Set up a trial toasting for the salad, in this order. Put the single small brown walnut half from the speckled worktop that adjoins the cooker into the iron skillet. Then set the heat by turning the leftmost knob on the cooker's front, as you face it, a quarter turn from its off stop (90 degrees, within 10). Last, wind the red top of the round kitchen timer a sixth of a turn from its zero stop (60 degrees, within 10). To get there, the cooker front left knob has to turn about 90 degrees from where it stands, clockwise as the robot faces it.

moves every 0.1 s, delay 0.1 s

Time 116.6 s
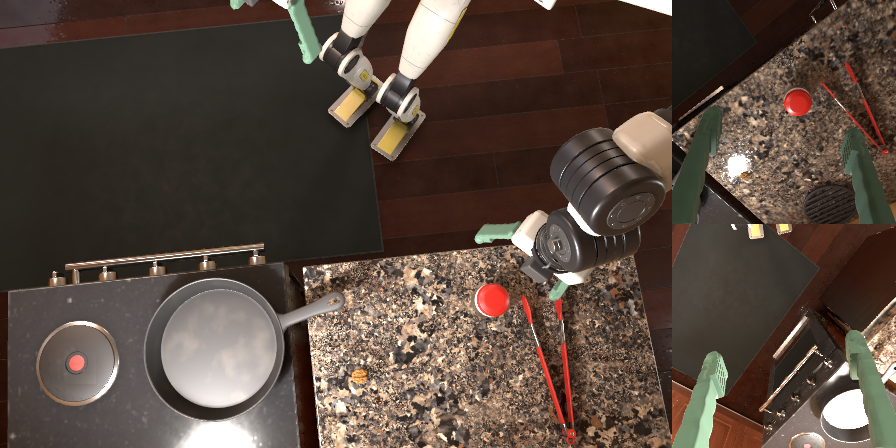C579 R476694362500600500578500438124e438608426 L570721278500600500578500438124e622623326

hold
R500504500 L500504500
R500511500e497511497 L500512500e500512497
R499520499501500499500e496520496 L500520500501500499500e500521496
R499525499e494525495 L500525500e501526496
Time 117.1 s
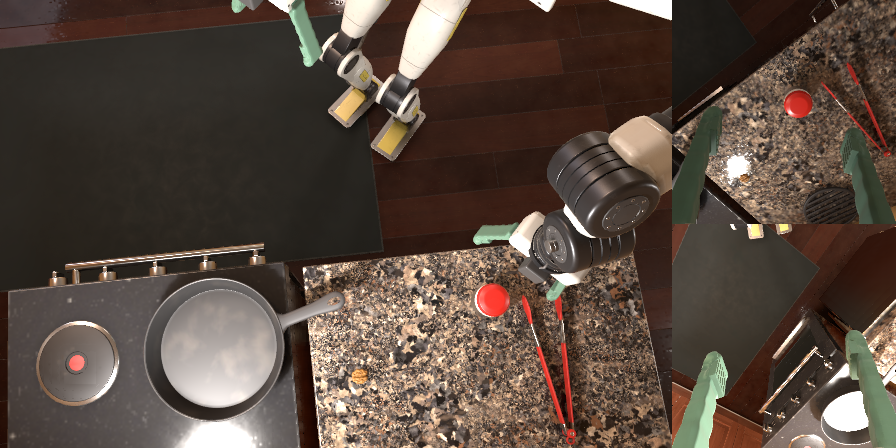C579 R476698362500600500578500438124e437610425 L570725279500600500578500438124e622625326

R500524499e494523496 L499524499e503525497
R500521501e495521497 L500522500e503524498
R500519501e496521497 L501519500e503522499
R500518501e497520497 L500517501e503521500
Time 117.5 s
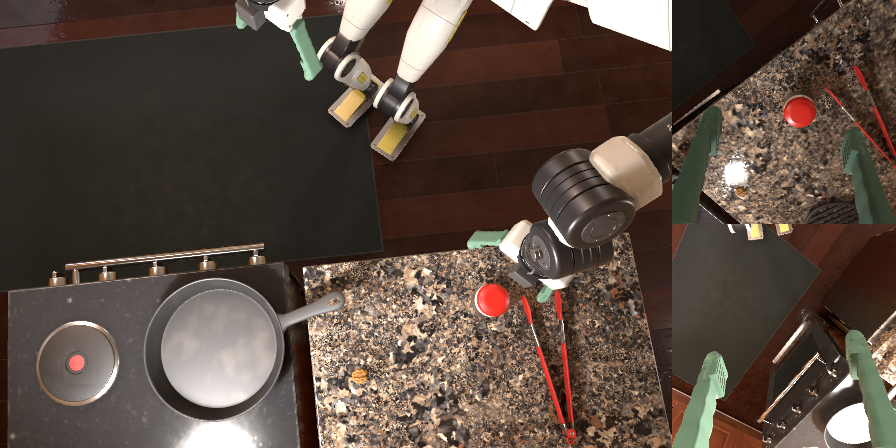C579 R476708361501600501578500438124e435621423 L570736278501600501578500438124e623637324

R500516500e498519498 L499516500e503520501
R501511500499500501500e500516500 L500511499499500501500e503517502
Re501508500 Le503509503
hold
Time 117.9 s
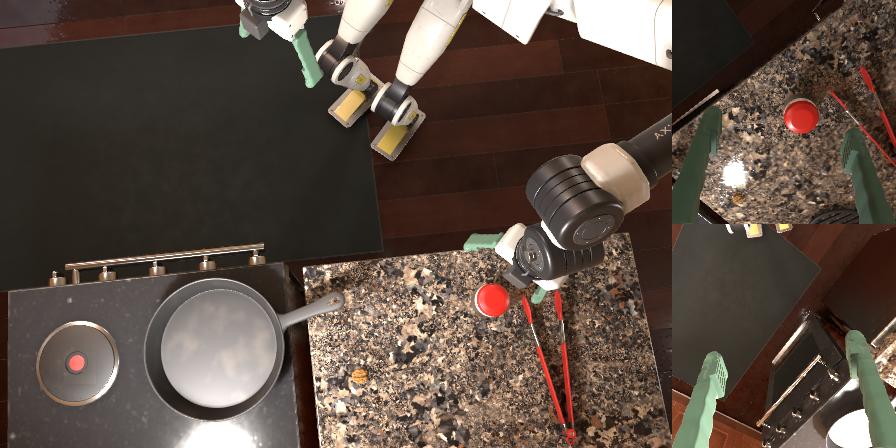C579 R476715361500600500578500438124e434629422 L570742278500600500578500438124e624646324

hold
L499501500
R499501499
L499501499499500501500
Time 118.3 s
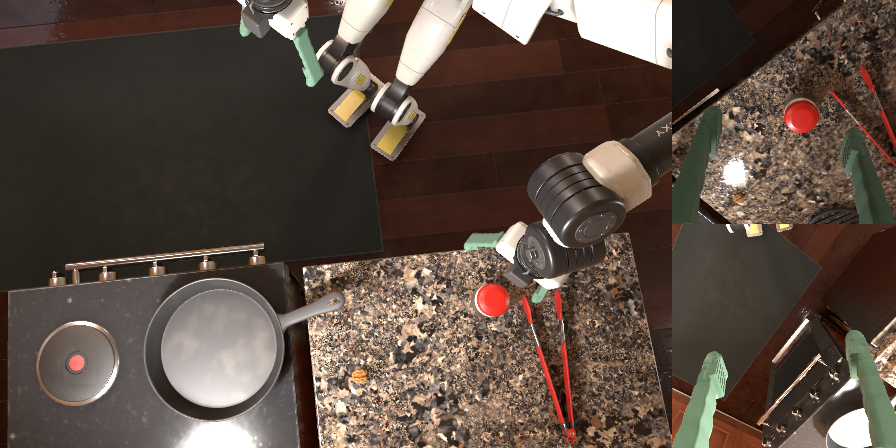C579 R476714362500600500578500438124e434629423 L570741278500600500578500438124e624646325

L492500495494500504500e509502505
L485500490490500508500e515503509
L481500487487500511500e522511508
L480501486486500512500
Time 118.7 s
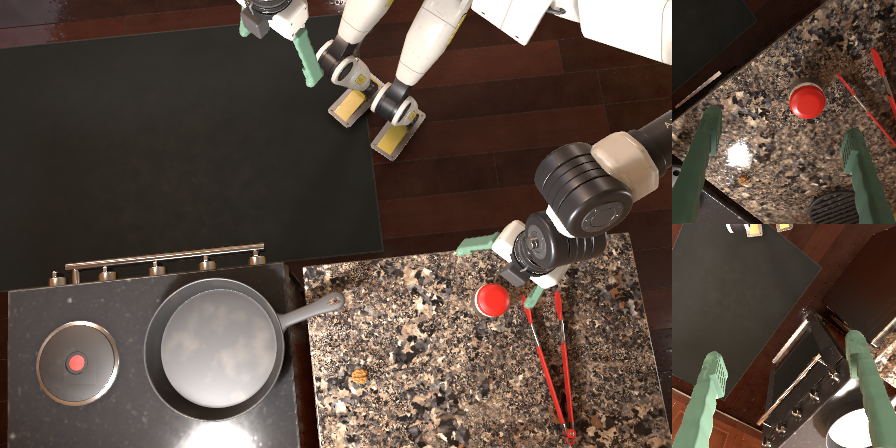C579 R476714362500600500578500438124e434629423 L565741275492599489578500438124e628647326

L480501486486500512500
L480501486486500511500
L480501486485500511500
L479501486485500512460
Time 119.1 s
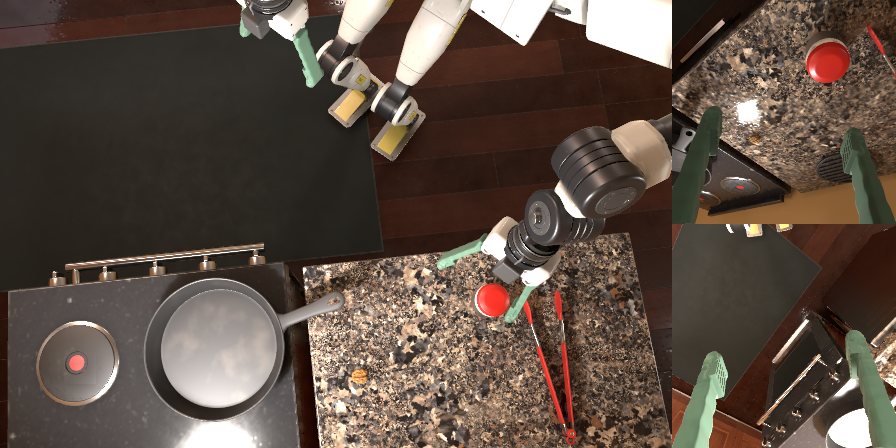C579 R476714362500600500578500438124e434629423 L556742269475592468578500438124e638656328

L480501486485500512460
L481501486486500512460
L480502486486500512500
L481502486486500511460e514547499
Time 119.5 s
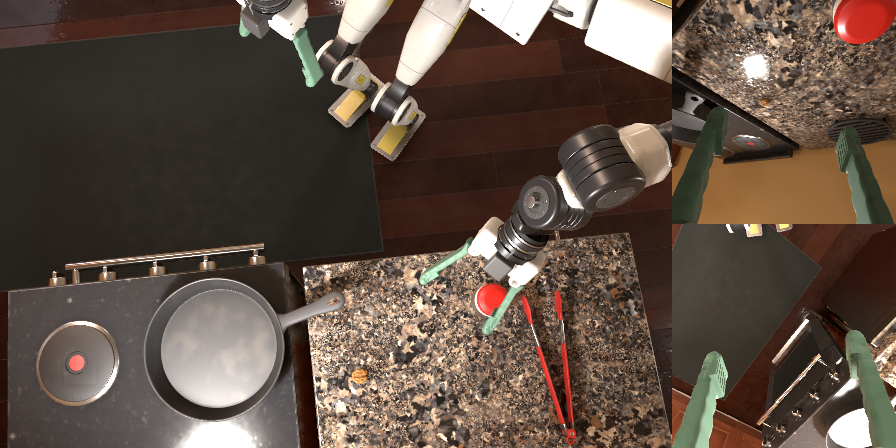C579 R476714362500600500578500438124e434629423 L548742263460577450578500438108e646673327

L482502488487500510460e510532502
L483501489488500509460e508519504
L483502489488500509464e504513502
L482503488489500509500
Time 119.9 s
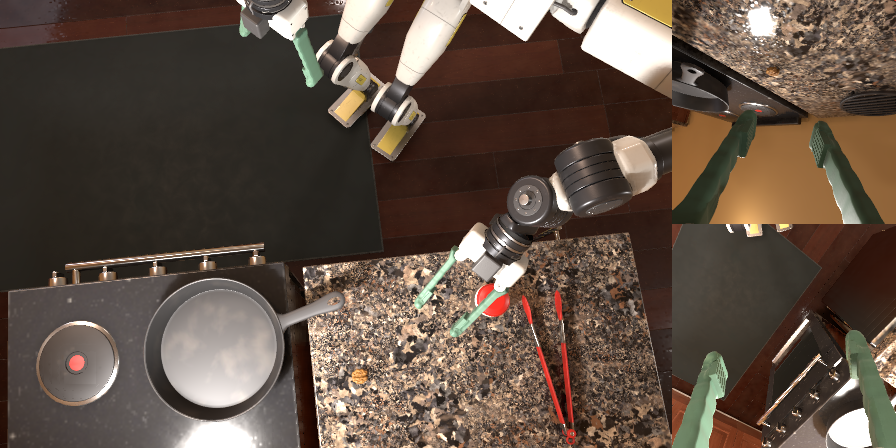C579 R476714362500600500578500438124e434629423 L540743257450559437578500438051e651687327

L484504489494499506500
L489504491500498501500
L493504494505498497500
L495504494506497496500e475551480
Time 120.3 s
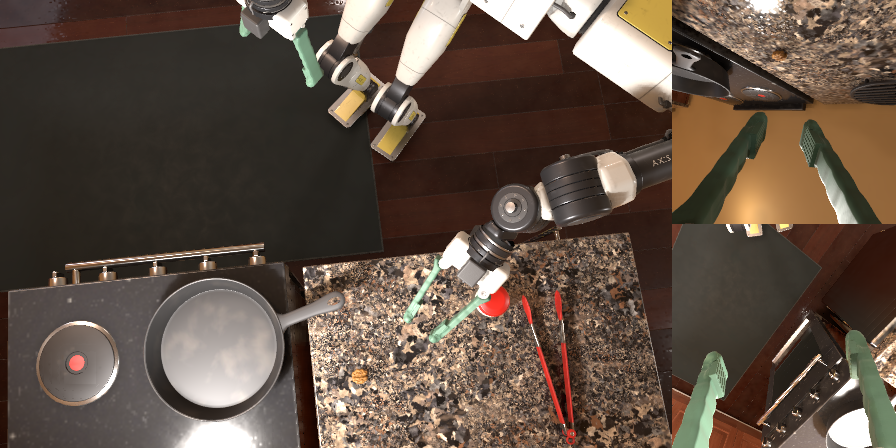C579 R476714362500600500578500438124e434629423 L534744253448553433579501439036e649699324

L495504494507497496500e468541478
L493504494508498495500e464531476
L492505495508498495500e460520476
L491505494508497494500e462506476
